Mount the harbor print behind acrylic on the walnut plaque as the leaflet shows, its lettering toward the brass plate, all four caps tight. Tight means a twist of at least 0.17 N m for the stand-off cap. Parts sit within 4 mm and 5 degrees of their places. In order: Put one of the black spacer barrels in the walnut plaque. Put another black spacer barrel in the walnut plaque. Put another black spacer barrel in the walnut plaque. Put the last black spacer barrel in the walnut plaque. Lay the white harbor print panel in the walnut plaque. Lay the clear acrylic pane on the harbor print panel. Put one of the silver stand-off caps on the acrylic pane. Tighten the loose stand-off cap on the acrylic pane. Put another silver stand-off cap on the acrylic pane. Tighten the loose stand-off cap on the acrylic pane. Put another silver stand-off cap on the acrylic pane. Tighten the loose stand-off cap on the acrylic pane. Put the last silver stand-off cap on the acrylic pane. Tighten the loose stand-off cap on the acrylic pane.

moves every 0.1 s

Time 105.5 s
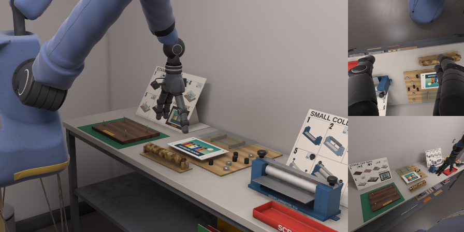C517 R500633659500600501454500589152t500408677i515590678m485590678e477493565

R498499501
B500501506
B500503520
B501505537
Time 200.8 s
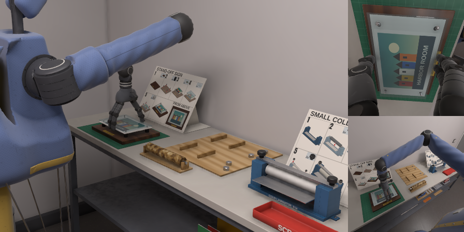C517 R442682808501600502422502438152t500408677i515586678m485586678e503557726

R499504500m500491503
R499504500
R498502500
R499498500
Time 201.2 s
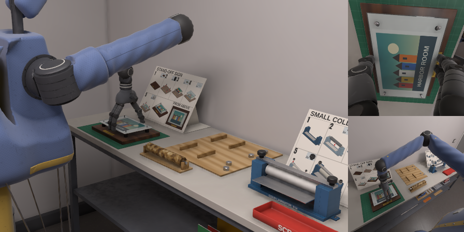C517 R443684808501600502422502438152t500408677i515586678m485586678e503558726

Rt500511504
hold
R498499500
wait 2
Rt500507503i500495502m500494502
Rt500501500i500499500m500499500
Rt500499499i500501500m500501500
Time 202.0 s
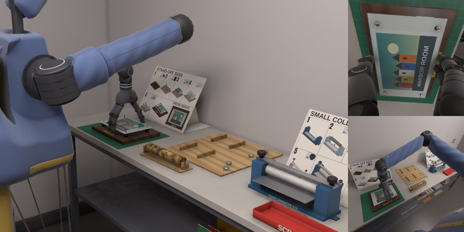C517 R442684808501600502422502438152t500407677i515587678m485586678e503558726

Rt500498499i500503500m500503500
Rt500497498i500504500m500504500
Rt500496498i500503500
Rt500498499i500504499m500504499
Rt500501500m500503498
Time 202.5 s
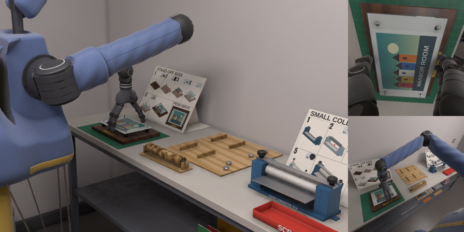C517 R442684808501600502422502438152t500403674i515592677m485592678e503558726

Rt500501501i500502499
Rm500501499
hold
hold
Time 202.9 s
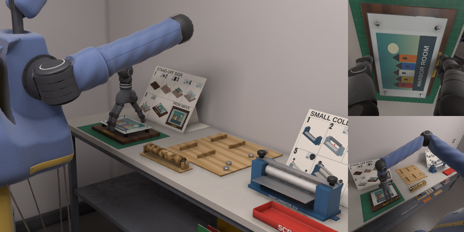C517 R442684808501600502422502438152t500404675i515594677m485594676e503558726

R499496500
R499487500
R498477500
R498469500
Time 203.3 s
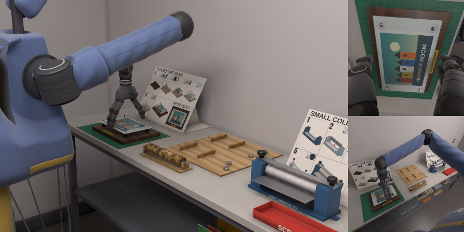C517 R442677808501600503422502438152t500404675i515594676m485594676e503555725

R499471500
R499482500
hold
hold
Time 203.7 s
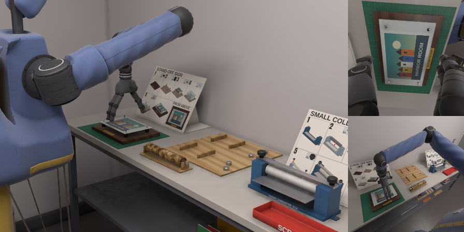C517 R442671808501600502422502438152t500404675i515594676m485594676e503551723

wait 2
Rt500501500
Rt500502501i500498501m500498501
Rt500503502m500497502
Ri500497502
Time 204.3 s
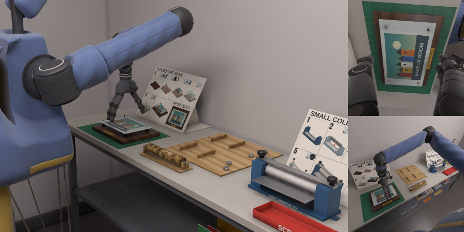C517 R443671808501600502422502438152t500406676i515592677m485592677e503551723

Rt500502501i500498501
hold
hold
hold
R505495494t500507500i500493500m500493500
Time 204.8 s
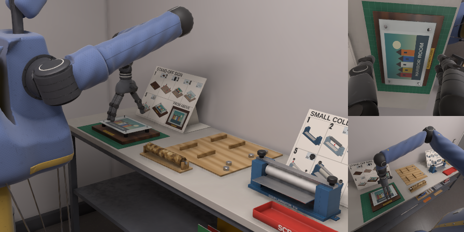C517 R443671808501600502422502438152t500408677i515590678m485591678e503551723

R513492487t500512500i500488500m500488500
R527494476i500489500m500489500e520495473
R538500466500501500500t500509499i500490499m500489499e527497463
R546503460500503500500t500507500i500489500m500489500
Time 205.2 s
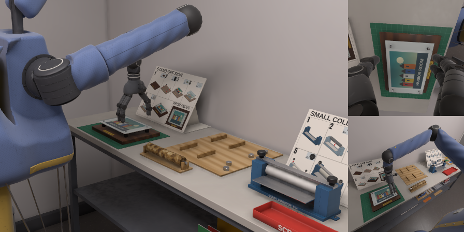C517 R456670797501600503421503439131t500422677i515575678m485575678e511548712

R548504457499504500500t500507500i500489500m500489500
R548504457499504500500t500506500i500488500m500488500
R547504459499504500500t500507500i500489500m500488500e527503449
R548504458499504500500t500507500i500489500m500488500e524503448
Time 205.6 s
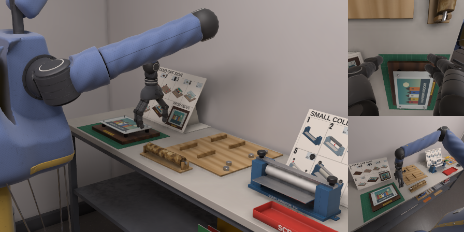C517 R477672779501600502417502444108t500430677i515561678m485561678e524550690

R548503457499504500500t500508500i500488500m500488500e522504447
R549503457499504500500t500508500i500488500m500488500e521506445
R549503457499504500500t500509500i500488497m500488496e518507446
R548504458499505500500t500509499i500488491m500488490e515507447
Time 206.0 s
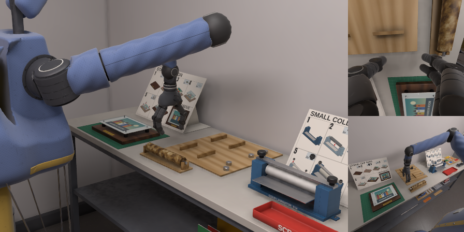C517 R499674760500600502414501449084t500440677i515547677m485546676e533552666

R548504458499505500500t500510500i500488486m500487484e512507448
R549504458499504499500t500509500i500488485m500489486e510507448
R548503458499504499500t500511494i500489490m500489491e508509449
R548503457499504499500t500512490i500490496m500490497e506510450
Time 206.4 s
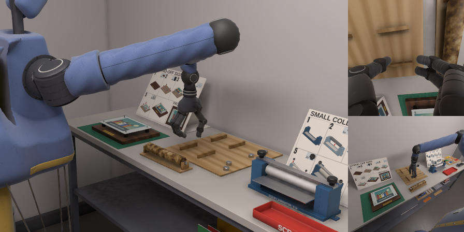C517 R520676742500600501411501454055t500453674i515531661m485531660e537554643

R548503457499504500500t500512485i500494499m500494499e504509451
R548503458499504500500t500513487i500495500m500495500e502509455
R548504458499505499500t500510492e500508458
R548504459500505499500t500507496
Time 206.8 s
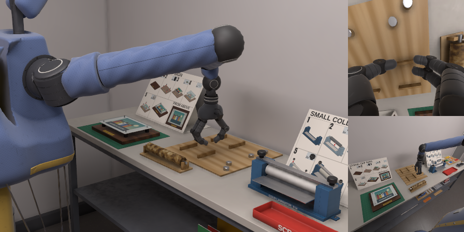C517 R542678724500600500408500460034t500468659i515525660m485525660e538558623

R546503461500504499500t500505499
R540505465499503499500t500505500
R532507471499503499500e499509481
R518510483e500507491
